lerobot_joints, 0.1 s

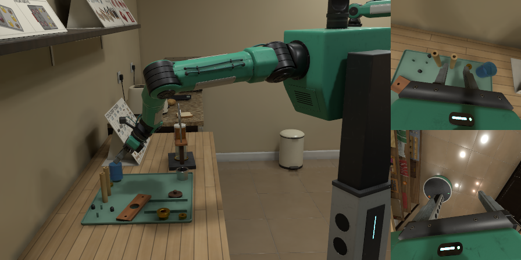R joints 16 115 -4 125 118 -87 30, 374 -444 1349, 0 0 -100, 0 -100 0, 110. L joints 54 87 -90 99 28 -59 109, 469 718 1013, 31 62 -72, 89 -45 0, 38. Torso joints 839. Camera -974 1066 1555, 86 -42 -29, -44 -90 -3
{"right_j1.pos": 16.4, "right_j2.pos": 115.4, "right_j3.pos": -4.0, "right_j4.pos": 124.9, "right_j5.pos": 117.8, "right_j6.pos": -86.9, "right_j7.pos": 29.5, "right_grip.pos": 100, "left_j1.pos": 54.3, "left_j2.pos": 86.8, "left_j3.pos": -89.6, "left_j4.pos": 99.2, "left_j5.pos": 28.4, "left_j6.pos": -58.8, "left_j7.pos": 108.7, "left_grip.pos": 35, "t1.pos": 839.4}

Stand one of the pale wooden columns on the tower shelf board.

{"right_j1.pos": 16.4, "right_j2.pos": 115.4, "right_j3.pos": -4.0, "right_j4.pos": 124.8, "right_j5.pos": 117.7, "right_j6.pos": -86.9, "right_j7.pos": 29.5, "right_grip.pos": 100, "left_j1.pos": 52.7, "left_j2.pos": 85.6, "left_j3.pos": -90.2, "left_j4.pos": 95.5, "left_j5.pos": 26.3, "left_j6.pos": -55.7, "left_j7.pos": 110.6, "left_grip.pos": 35, "t1.pos": 839.5}
